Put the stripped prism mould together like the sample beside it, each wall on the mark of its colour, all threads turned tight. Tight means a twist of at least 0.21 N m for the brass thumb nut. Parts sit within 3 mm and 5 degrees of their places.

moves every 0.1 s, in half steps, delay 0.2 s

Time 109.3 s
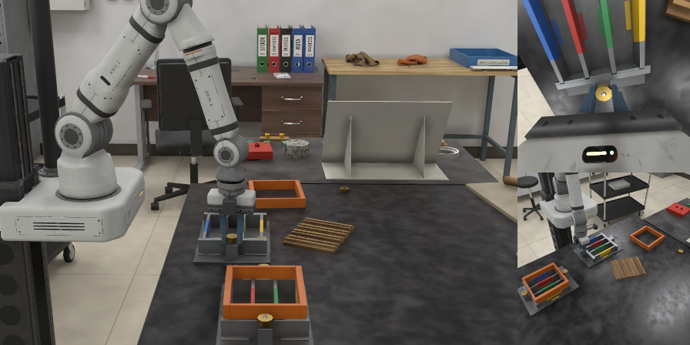C518 R485671625500600500599500485027e448528636

R500500500500610500500
R500500500500618500500
R502500499500620500500
R502500499500618500500
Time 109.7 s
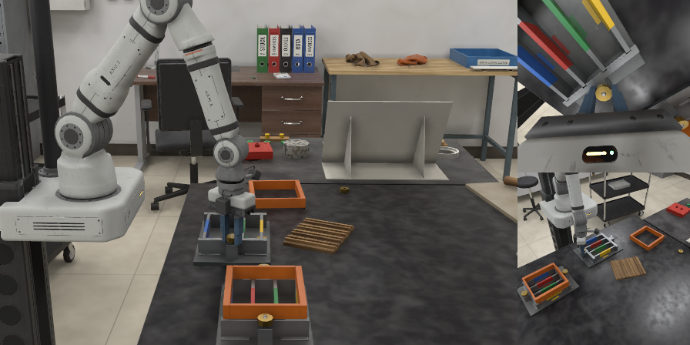C518 R485671625500600500576500435027e448528636

R502500499500618500500
R502500499500618500500
R502500499500618500500
R502500499500620500500
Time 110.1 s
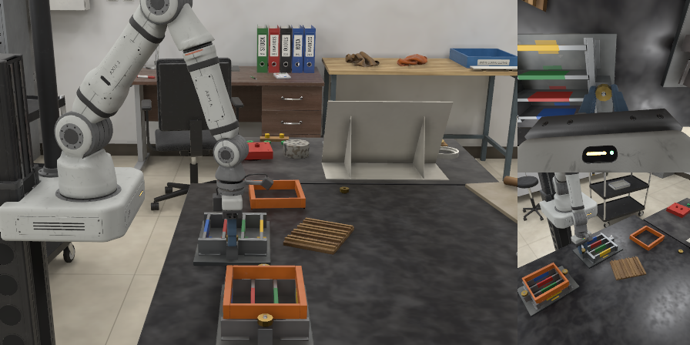C518 R485671625500600500497500400027e449528636

R502500499500620500500
R500500497500618500500
R500500497500618500500
R500500497500620500500
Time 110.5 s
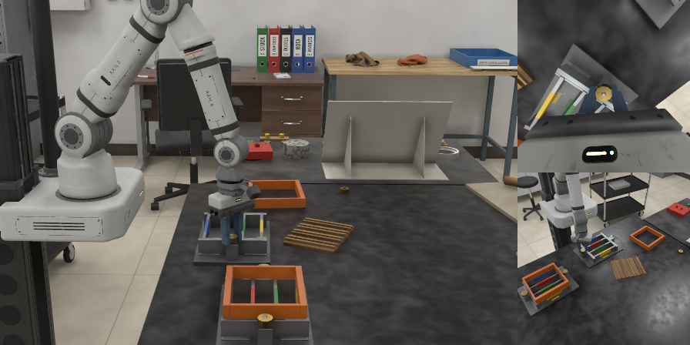C518 R485671626500600500420500439027e449528636

R500500497500618500500
R500500497500614500500
R500500497500604500500
R500500497500588500500
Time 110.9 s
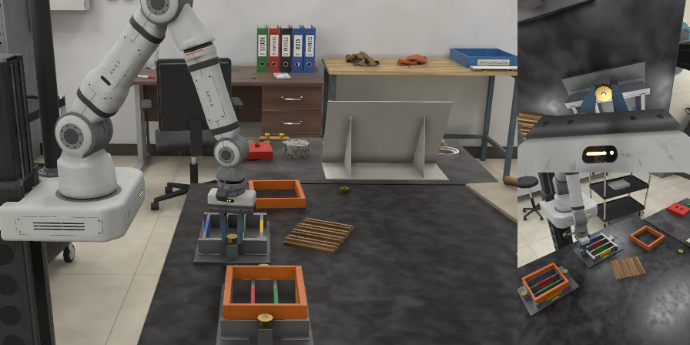C518 R485671626500600500403500523027e449528636

R500500497500568500500
R500500497500550500500
R500500497500530500500
R499500498500512500500
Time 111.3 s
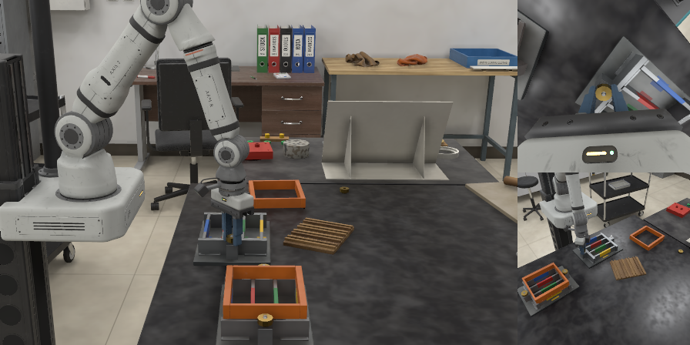C518 R485671626500600500438500578027e449528636

hold
hold
R499500498500514500500
R499500498500530500500
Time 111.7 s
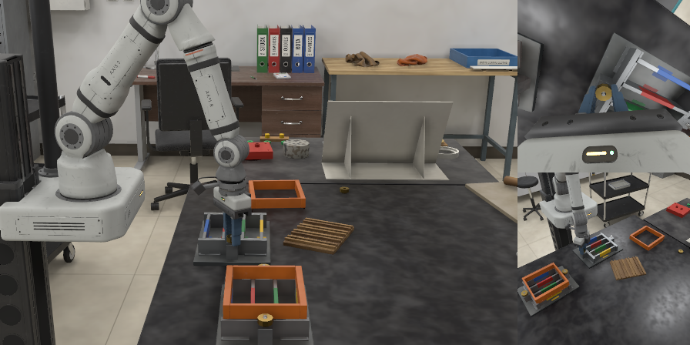C518 R485671626500600500449500586027e449528636

R499500498500536500500
R499500498500534500500
R499500498500522500500
hold
